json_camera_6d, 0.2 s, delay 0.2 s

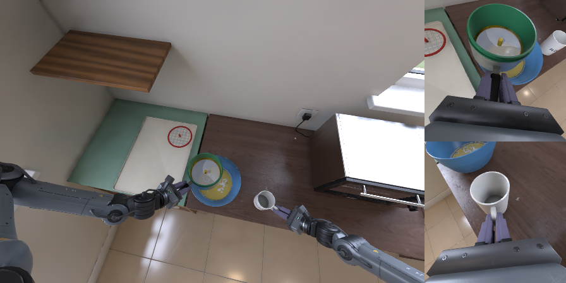R 304 319 774, -55 -8 83, 63 -69 35, 10. L -118 199 732, 53 -8 84, 65 68 -35, 21. Base. Camera 907, 0 -45 -89
{"right": {"position": [0.304, 0.319, 0.774], "rotation": [-0.548, -0.715, -0.435, 0.630, -0.694, 0.349], "gripper": 0.010}, "left": {"position": [-0.118, 0.199, 0.732], "rotation": [0.542, -0.733, -0.411, 0.649, 0.676, -0.349], "gripper": 0.021}, "base": [0.000, 0.000, 0.000]}

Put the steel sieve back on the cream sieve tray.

{"right": {"position": [0.304, 0.323, 0.780], "rotation": [-0.547, -0.714, -0.436, 0.630, -0.695, 0.347], "gripper": 0.000}, "left": {"position": [-0.200, 0.171, 0.748], "rotation": [0.318, -0.886, -0.337, 0.891, 0.401, -0.213], "gripper": 0.000}, "base": [0.000, 0.000, 0.000]}
